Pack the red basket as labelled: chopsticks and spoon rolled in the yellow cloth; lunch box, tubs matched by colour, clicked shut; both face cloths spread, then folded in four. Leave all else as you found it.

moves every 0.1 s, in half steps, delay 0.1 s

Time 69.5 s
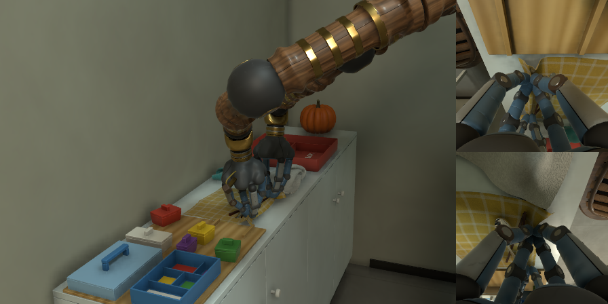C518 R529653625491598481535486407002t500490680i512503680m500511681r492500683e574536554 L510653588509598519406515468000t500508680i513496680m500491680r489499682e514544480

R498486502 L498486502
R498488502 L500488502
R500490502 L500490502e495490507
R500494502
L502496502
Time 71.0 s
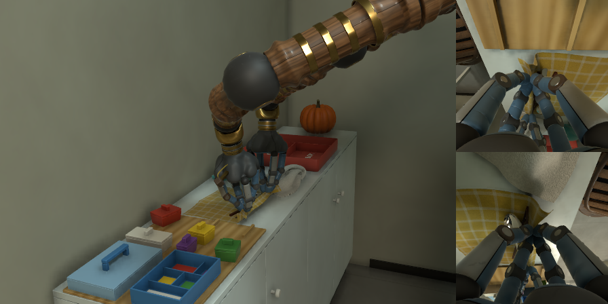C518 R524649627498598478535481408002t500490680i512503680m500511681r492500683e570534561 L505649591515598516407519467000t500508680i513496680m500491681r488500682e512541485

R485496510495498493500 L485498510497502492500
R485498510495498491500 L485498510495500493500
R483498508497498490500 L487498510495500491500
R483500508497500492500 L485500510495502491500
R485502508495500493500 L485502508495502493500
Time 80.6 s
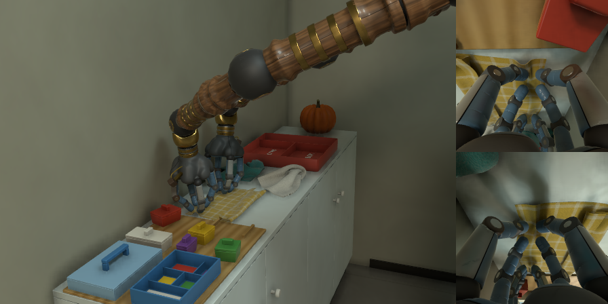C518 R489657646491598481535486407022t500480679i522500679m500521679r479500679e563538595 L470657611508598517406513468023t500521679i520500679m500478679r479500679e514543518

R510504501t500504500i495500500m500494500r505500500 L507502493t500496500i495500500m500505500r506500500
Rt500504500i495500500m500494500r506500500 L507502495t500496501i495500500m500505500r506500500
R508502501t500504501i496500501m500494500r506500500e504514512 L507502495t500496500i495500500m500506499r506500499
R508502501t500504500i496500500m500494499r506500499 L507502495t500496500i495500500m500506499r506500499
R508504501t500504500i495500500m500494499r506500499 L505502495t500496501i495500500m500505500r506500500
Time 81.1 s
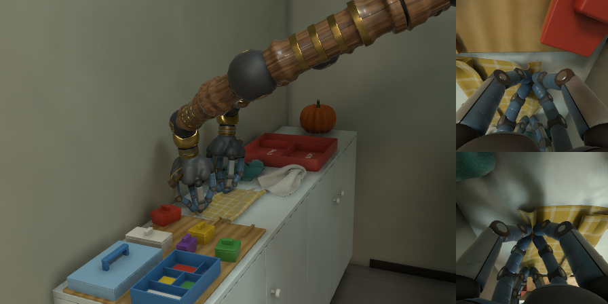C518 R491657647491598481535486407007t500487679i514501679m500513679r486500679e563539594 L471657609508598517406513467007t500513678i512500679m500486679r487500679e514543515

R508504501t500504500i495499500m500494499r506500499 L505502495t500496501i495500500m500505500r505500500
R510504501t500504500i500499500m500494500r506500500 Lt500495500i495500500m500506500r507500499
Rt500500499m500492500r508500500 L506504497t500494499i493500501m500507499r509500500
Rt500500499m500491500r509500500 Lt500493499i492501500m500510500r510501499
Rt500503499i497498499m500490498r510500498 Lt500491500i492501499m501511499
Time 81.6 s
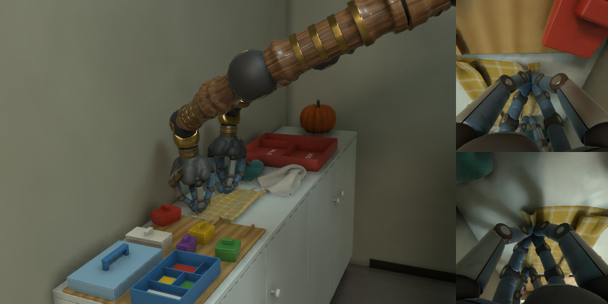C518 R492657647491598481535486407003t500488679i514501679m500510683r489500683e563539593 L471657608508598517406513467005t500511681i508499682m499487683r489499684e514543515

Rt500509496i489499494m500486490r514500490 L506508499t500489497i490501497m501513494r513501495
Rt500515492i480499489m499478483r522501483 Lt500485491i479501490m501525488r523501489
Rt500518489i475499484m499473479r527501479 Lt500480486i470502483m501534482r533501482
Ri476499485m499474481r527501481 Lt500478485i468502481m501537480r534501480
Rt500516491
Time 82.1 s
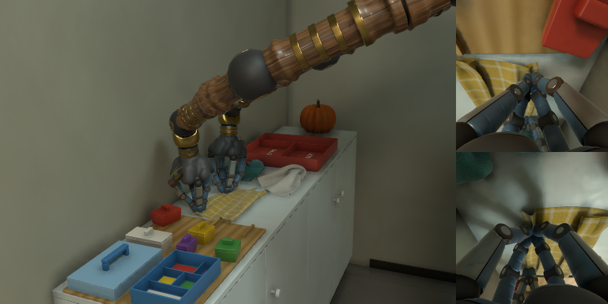C518 R492657647491598481535486407000t500490678i512502679m501508680r490500681e563539594 L471657608508598517406513467002t500510682i507499682m499488684r491499683e514543515

Rm499474483
R504502499 L508506499
R504498497 L508504499
R506492497 L510498499
R506484497 L512490496
R506478497t500513492i479498488m500477485r524500484 L510482497
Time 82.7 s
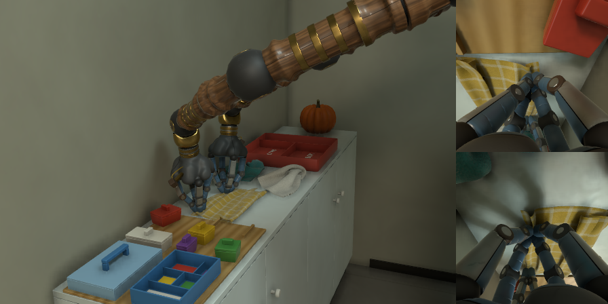C518 R492657647491598481535485407000t500491679i513502679m500509681r490500681e563538592 L472656608508598517406513467002t500511682i507500682m499489684r492500683e513543513

R510478497t500509495i486498492m500483490r518500489 L510478497500500502500e493486495
R512480496500500502500t500507496i488498494m500486492r515500491 L512478496
R511480494501500504500 L511478494502500502500
R513480494503500504500 L514480496503500504500
R513482494503500504500 L515480494503498506500t500495497i496500498m501507497r505500498
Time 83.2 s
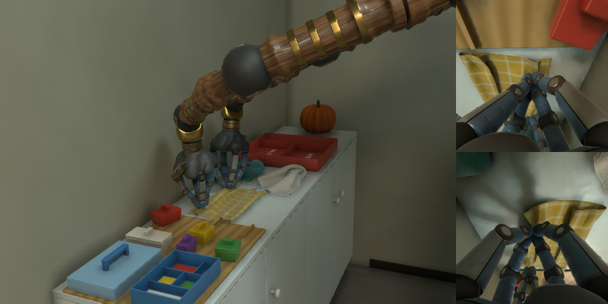C518 R494651646489598482535487407000t500490679i513502679m501509681r489500681e563535585 L474651607506598518406512467002t500511682i507500682m499489684r492500683e511539507

R513482494503500504500 L515482494i499500497m501505495r503500496
R514484496503500504500 L514484496503500504500t500494496i498500496r503499496
R512488496 L512488496t500494496i497499495m500506494
R508492499500500502500 L510490499500500502500t500494497i496500496m500508495r505499496
R506494497 L508494499500500502500t500494496i494500496m500510494r507500495
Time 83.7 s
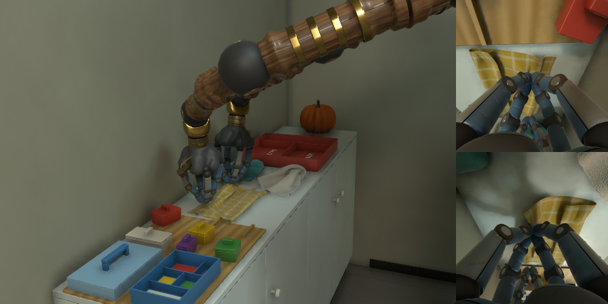C518 R497647644486598484535490407000t500490679i513502679m501509681r489500681e563533579 L477647606502598520406509467005t500511681i510499681m500487683r489499682e510537502

Li493500496r508500495
L502498500
Lt500494497i492500496m500512494r509500495
hold
Li493500496m499511494
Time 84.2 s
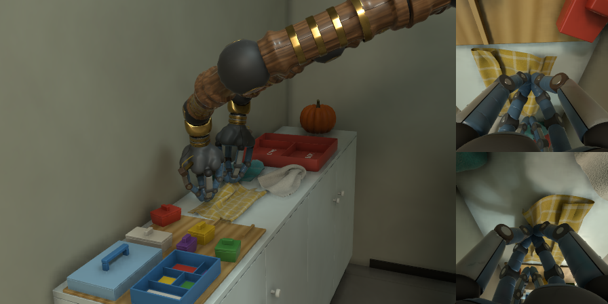C518 R497647644486598484535490407000t500490679i513502679m501509681r489500681e563533579 L477647606502598520406509467004t500510680i510498680m499487682r489499681e510537501

L503498504t500501498i499500497m499504496r502500497
L501500506502500498500t500514500i514500499m499490498r487500499
R502498502500500502500 L499500510501500496500t500522500i527500501m499479498r474500501
L498502514501500496500t500522500i523500501m500480499r477500500
L498502516501500496500t500512499i514500500r486500499
L498502516501500496500i505501499
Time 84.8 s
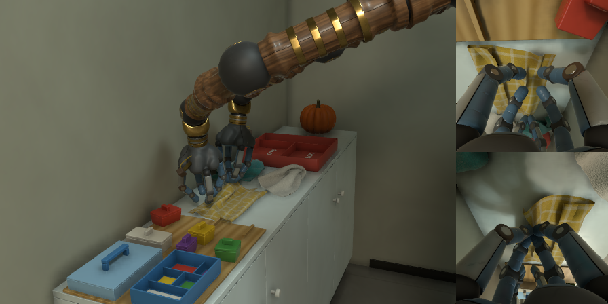C518 R497647644485598484535490407000t500490679i513502679m501509681r489500681e563533579 L476648608505598521406512467044t500533679i532498680m499469679r468499680e511539505

L496502517501500496500
L496504517503500496500i500501500
L498506514503502496500r500501500
L498508512501502496500t500499500i499501500m501501499r501501500
L499510510e506504533
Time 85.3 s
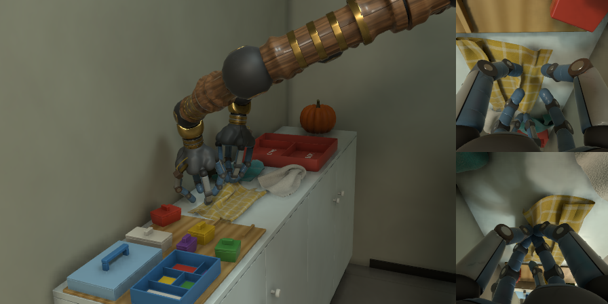C518 R497647644485598484535490407000t500490679i513502679m501509681r489500681e563533578 L475649612510597523407517468050t500535679i534499679m499465679r465499679e512541510

L501512508
L499512504
L501512504
L503508504
L502504502
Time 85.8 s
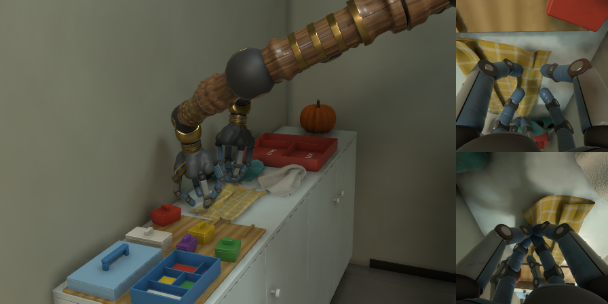C518 R497647644485598484535490407000t500490679i513502679m501509681r489500681e563533578 L474653614511597523407518469048t500534679i534500679m500466678r466500679e513543514

hold
hold
L504502499
L504508499
L504510501
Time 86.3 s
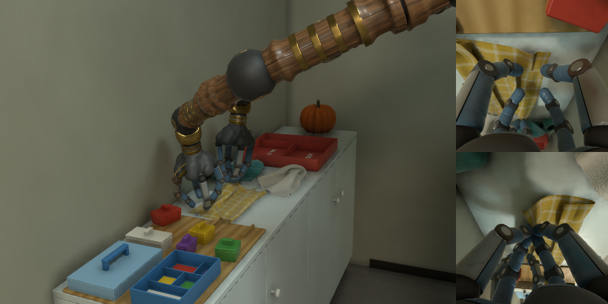C518 R497647644485598484535490407000t500490679i513502679m501509681r489500681e563533579 L474655614510597523407518469048t500534679i534500679m500466678r466500679e514543514

L502508502
L502506500
L502506500
hold
hold
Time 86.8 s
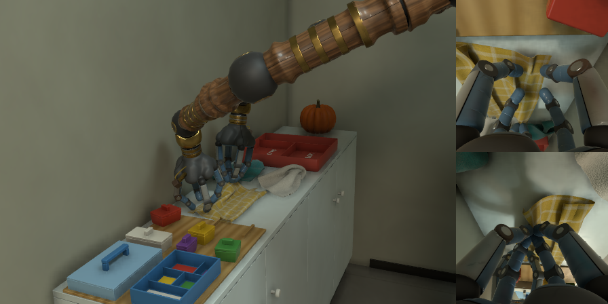C518 R497647644485598484535490407000t500490679i513502679m501509681r489500681e563533579 L474656614510597523407517468046t500533678i533499679m500466678r466500679e515544515

hold
L506504497t500497500i496501500m500504500r504500500
L505504495
L505504495t500497501i496501500m500504500r505500500
L505504495t500497501i496501500m500504500r505500500
L505504493t500497501i496501501m500504500r505500500
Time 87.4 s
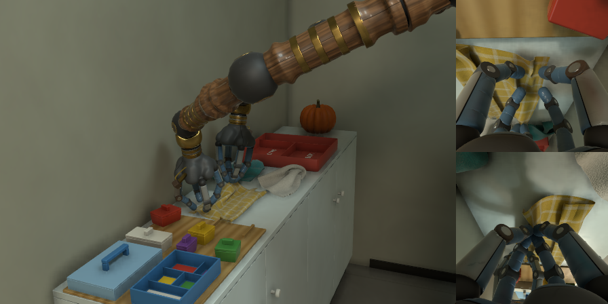C518 R497647644485598484535490407000t500490679i513502679m501509681r489500681e563533579 L474657613510597523407517469038t500528678i529499678m500470679r471500679e514545514

L507504493t500497501m500504500r505500500
L507504493t500497501i496501501m500505500r505500500
L505504495500500498500t500497501i496500500m500505500r505500500
L505504495t500497501i496501500m500505500r505500500
L505504495t500497501i496501500m500505500r505500500
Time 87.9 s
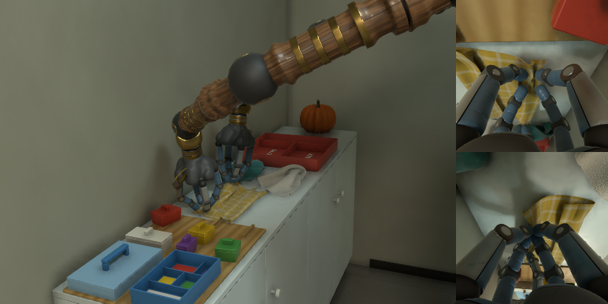C518 R497647644485598484535490407000t500490679i513502679m501509681r489500681e563533579 L474657612510597523407518468024t500521678i522499678m500477679r478500679e514545513

L507504493t500497501i496501501m500505500r505500500
L507504493t500497501i496500501m500505500r506500500
L507504493t500497501i496500501m500505500r506500500
Lt500496501i496500501m500505500r506500500
L505504495t500496500i495500500m500506499r506500499
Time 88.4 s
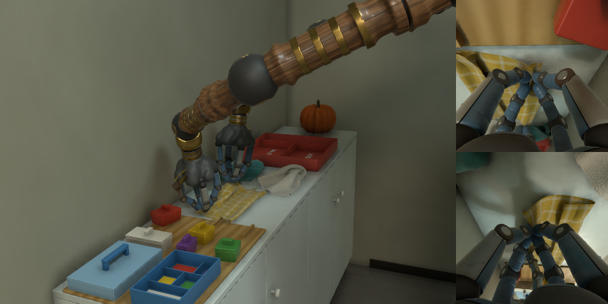C518 R497647644485598484535490407000t500490679i513502679m501509681r489500681e563533579 L475657610511597523407518469010t500513679i514499679m500484679r486500680e514545511

L507504495t500495500i494501499m500506499r506500499
L507506495t500495500i499501499m500506500r507500499
L506506497t500500499i499502499m500506499r508500500
Lt500501499m500508500r509501500
Lm500510500r510501498
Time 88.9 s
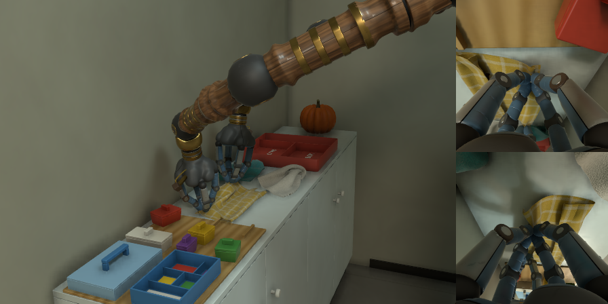C518 R497647644485598484535490407000t500490679i513502679m501509681r489500681e563533579 L475657610511597523407518469003t500511679i513498679m500488681r489499682e514545510

Lm500511498
Lt500494497i491501495m500514490r515500492
Lt500489494i483501490m500522484r524500486
Lt500484490i476501485m499527478r530499481
Lm499527480
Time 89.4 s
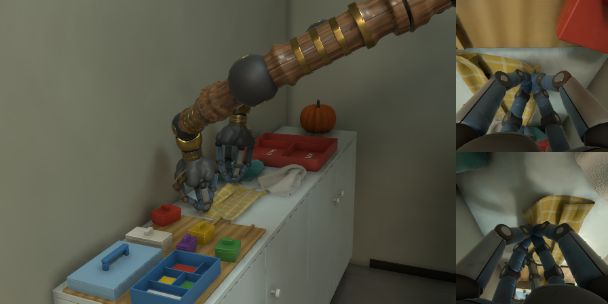C518 R497647644485598484535490407000t500490679i513502679m501509681r489500681e563533579 L475657610511597523407518469000t500511678i512498679m501491682r491501683e514545510

Lt500485491m499527482
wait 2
L506500499
L506496497
L506490497
L506482497
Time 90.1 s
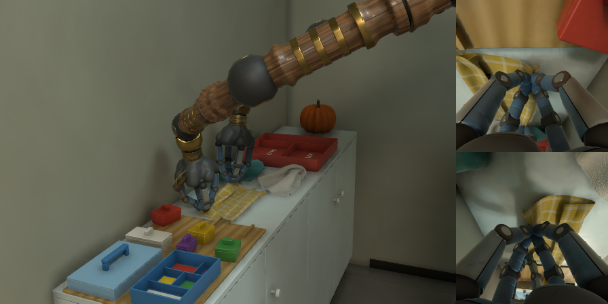C518 R497647644485598484535490407000t500490679i513502679m501509681r489500681e563533579 L475657609511597523407518468000t500510678i512498679m501490681r491500683e514545509

L506478497t500489494i483502490m499521487r523500487
L505478495500500502500t500494496i489502494m499515491r516500491e493486495
L509478495501498504500
L511480494t500493496
L511482492499500504500i489501494
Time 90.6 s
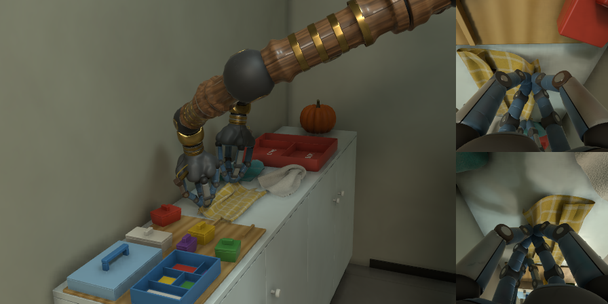C518 R497647644485598484535490407000t500490679i513502679m501509681r489500681e563533579 L476652608509597524407516468001t500511678i512499679m501490681r491501683e512541504

L511482492499500506500r517499491
L513484494501500506500
L513486494501500504500
L507490495499500504500
L506492497
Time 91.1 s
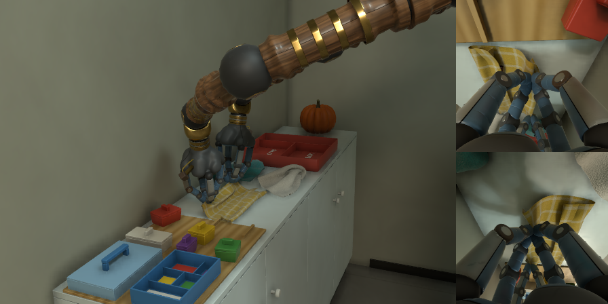C518 R497647644485598484535490407000t500490679i513502679m501509681r489500681e563533579 L479648606504597524406512468001t500511679i512499679m501490681r491501683e510538500

hold
L504496499
hold
hold
R506496499 L506496499500500502500
R510494497 L510492497
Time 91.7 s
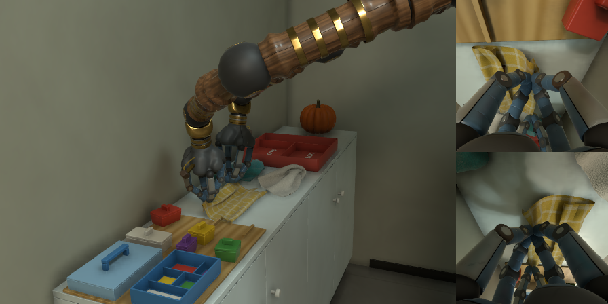C518 R497647644485598484535490407000t500490679i513502679m501509681r489500681e563532578 L479647606503597523406511468001t500511679i512499679m501490681r491501683e510538499

R513490494500502502500 L513490494
R517488492 L517488490500500502500
R519488489500500502500 L519486489e496490488
R519486491 L519484489500500502500
R519486493502500502500 L519484489500498502500
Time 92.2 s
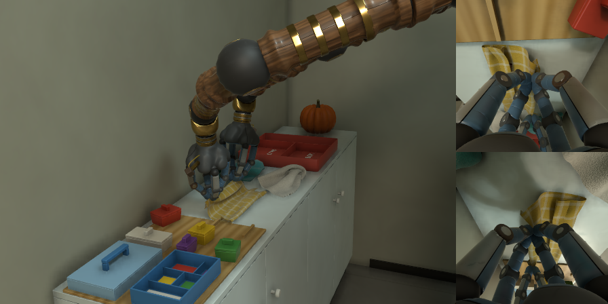C518 R501644642483597485535491407000t500490679i513502679m501509681r489500681e564531573 L483644603501597524406509467001t500511679i512499679m501490681r491501683e509535494

R519488491 L519488489500500502500
R521490489500500502500 L521490489501500504500
R523492491501500504500 L523490489
R523494491 L523492489501500504500
R523496491502500502500 L525494491
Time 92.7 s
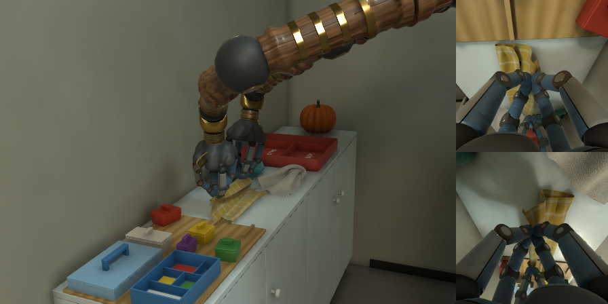C518 R506642639481597486535493407000t500490679i513502679m501509681r489500681e566529566 L488642600498597524406507467001t500511679i512499679m501490681r491501683e509534488

R523498489503500504500 L525496491501500504500
R525500491 L523498489e501496490
R525500491501502504500 L523500489501500504500
R525502491 L523502491
R523504491500500502500 L525504491502500502500
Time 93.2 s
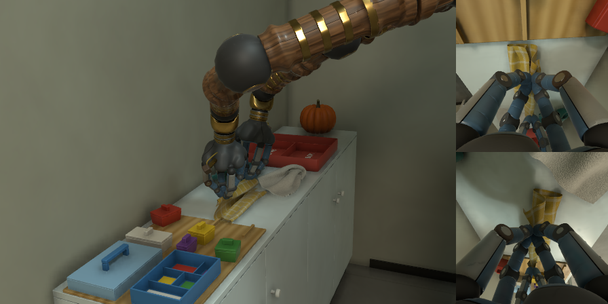C518 R512642636477597487534496406000t500490679i513502680m501509681r489500681e569529560 L493642597495597525406504467001t500511679i512499679m501490681r491501683e509533484

R523506491502500502500 L523506489502500502500
R523508491 L521510489
R521510493500500502500 L523510491500500502500
R519512493 L521512493
R519514493 L519512493
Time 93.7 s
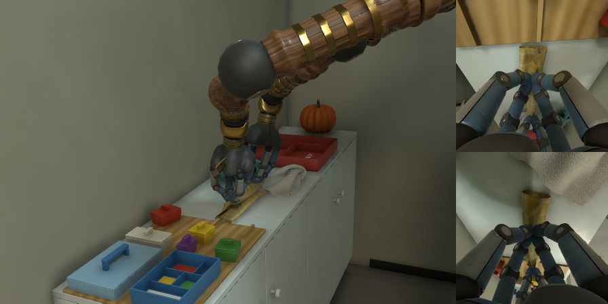C518 R517645633476596488535497406000t500490679i513502680m501509681r489500681e571530556 L499645594493596526406503467001t500511679i512499679m501490681r491501683e511536480

R519514493 L519514493
R517514494 L517514494
R515512494 L515512494
R513510494 L513510494e500504502
R512508496 L512508496
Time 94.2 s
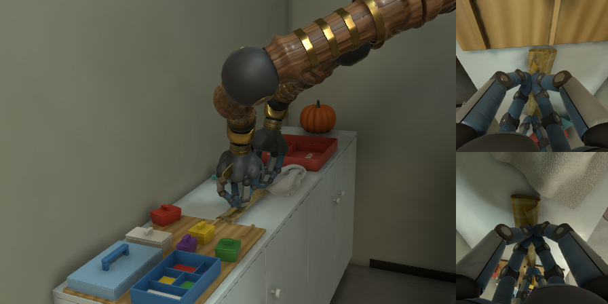C518 R521649632476596488535497406000t500490679i513502680m501509681r489500681e573532554 L502649592494596526406503467001t500511679i512499679m501490681r491501683e512538479

R510506497 L508504499
L506502499
hold
hold
R502498502500500502500
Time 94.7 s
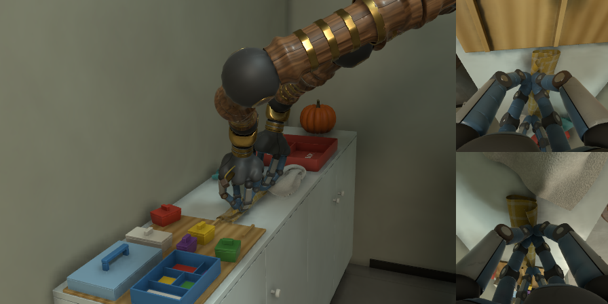C518 R522650631476596488535497406000t500490679i513502680m501509681r489500681e573533554 L503650592494596526406503467001t500511679i512499679m501490681r491501683e512539479

hold
hold
hold
hold
hold
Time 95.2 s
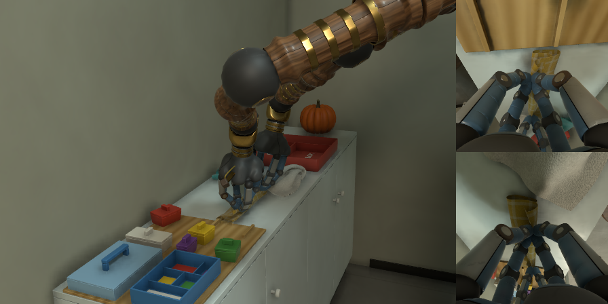C518 R522649631475596488535498406000t500490679i513502680m501509681r489500681e574533554 L503650592494596526406503467001t500511679i512499679m501490681r491501683e512539479

hold
hold
hold
hold
hold
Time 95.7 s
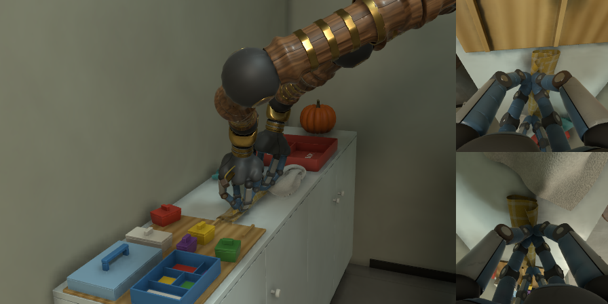C518 R522649631475596488535498406000t500490679i513502680m501509681r489500681e574533554 L503650592494596526406503467001t500511679i512499679m501490681r491501683e512539479

hold
hold
hold
hold
R504500499500500498500 L504500499498500500500
R506502499497500494500 L506500499497500496500
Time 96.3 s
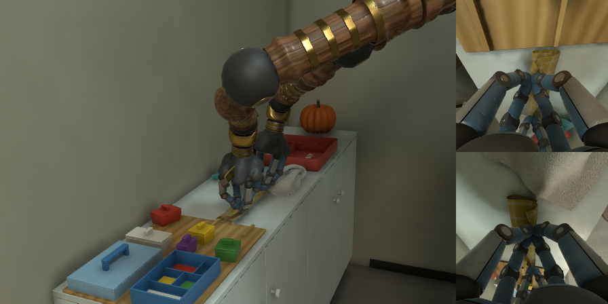C518 R522650631476596488535497406000t500490679i513502680m501509681r489500681e574533554 L503650592494596526406503467001t500511679i512499679m501490681r491501683e512539479

R506504499497500490500 L508502499495500493500
R508506499496498488500 L508506499493500491500
R508506497496498488500 L510508499492502489500
R510508499494498487500 L510506497492502487500
R508508497494498487500 L510506497492502487500
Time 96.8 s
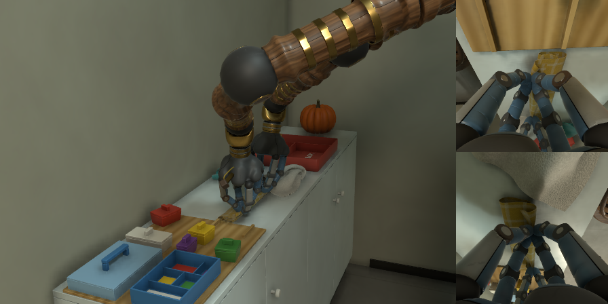C518 R524652630487598484535490407000t500490679i513502680m501508680r489500681e571533558 L506652591503598520406510467001t500511679i512499679m501490681r491501683e511538483

R508508497496498486500 L510506499492502489500
R508508499496500486500 L508508497492500489500
R506508499494500487500 L506510497492500487500e499504524
R506510499494498487500 L506510499492502487500
R506510499496498486500 L506508499492502489500
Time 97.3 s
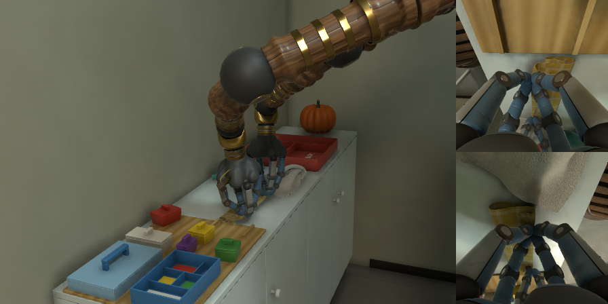C518 R525655629500598480534481408000t500490679i513502680m501508680r489500681e569534563 L507654590515598513407519467001t500511679i512499679m501491681r491501683e511539489

R506508499496498488500 L506508499495502491500
R504504499497498490500 L506506499495500491500
R504504499497500494500 L504504499495500493500
R504504499497500496500 L502502502
L502500500498500498500
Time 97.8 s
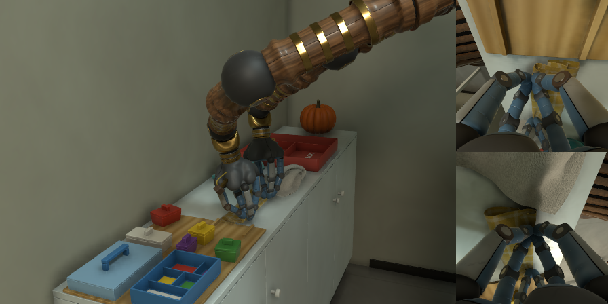C518 R526656629508597477533476409000t500490679i513502680m501508680r489500681e568536567 L508656590522597509409524467001t500511679i512499679m501491681r491501683e511541492

hold
hold
hold
hold
hold
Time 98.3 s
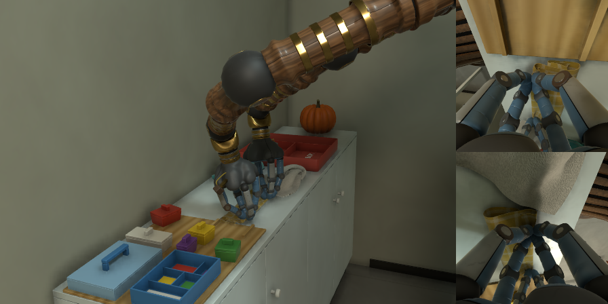C518 R526657629508597477533476409000t500490679i513502680m501508680r489500681e568536568 L508656590523597508409524467001t500511679i512499679m501491681r491501683e511541492

Rt500506496i489498494m499489493r514500492 L504500501t500494497i491501495m499512493r515499493
R504498497t500500498i496498496m499498496r505500495 L506500501t500500498i497501497m499503495r505499495
Rt500493499i503498498m499508498r495500497 L508500501t500506500i505501499m499493498r493499497
R504498497t500491500i506499499m499511499r492501498 L506500501t500508500i507501500m499490499r489499497
R504500497t500491500i506499500 L506498501t500508501i508500501r490499497
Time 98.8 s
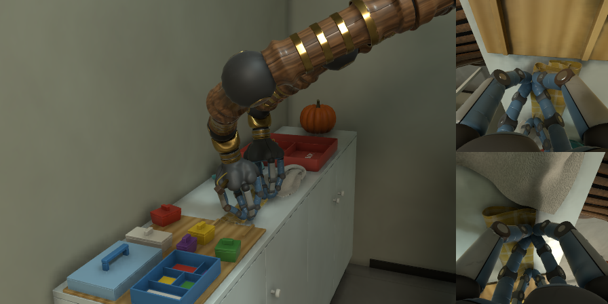C518 R526656629508597477533476409010t500484678i516500678m500514678r485500678e568536567 L509657590523597508409524467012t500517678i516500678m500485678r486500680e512542493

R503500496t500496501i504500501m500506501 L506498503t500504500i504500501r494500499
R506498497 L506498501t500502501m500498500
R506498497r499500500
L504498501
hold
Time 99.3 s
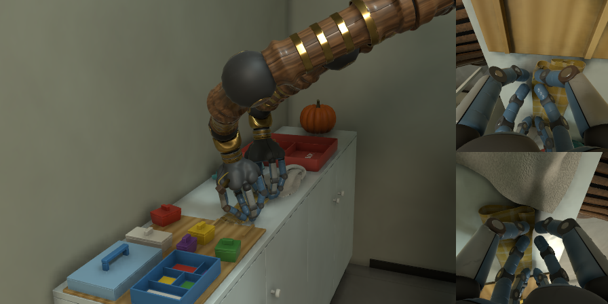C518 R527656628508597477533476409020t500480679i520500679m500519679r481500679e569536566 L510656590523597508409524467020t500520679i520500679m500480679r481500679e512542493

hold
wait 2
R506500499 L506500499
R510500497 L512500496
R513498494 L513498494
R514498496 L513498494
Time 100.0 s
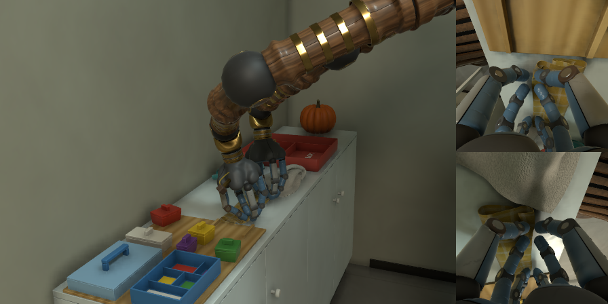C518 R528656627508597477534476409019t500481679i520500679m500519679r480500679e569536565 L511656590523597508409524467020t500520679i520500679m500480679r481500679e512542492

R514500496 L514500496
R514500496 L514500496e500498502
R512498496 L514498496
R512498496e504508499 L512498496
hold
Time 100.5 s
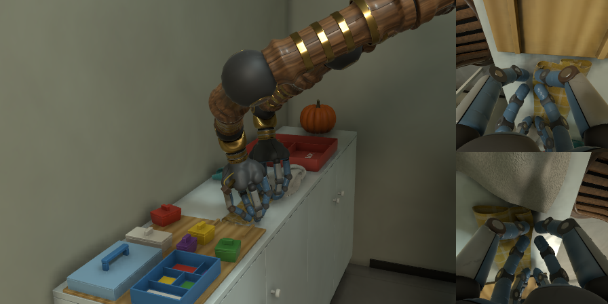C518 R531656626508597477533476409020t500480679i520500679m500519679r480500679e570536563 L514656588523597508409524467020t500520679i520500679m500480679r481500679e512541490

R504500499
hold
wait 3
L504500499
hold
L502500500
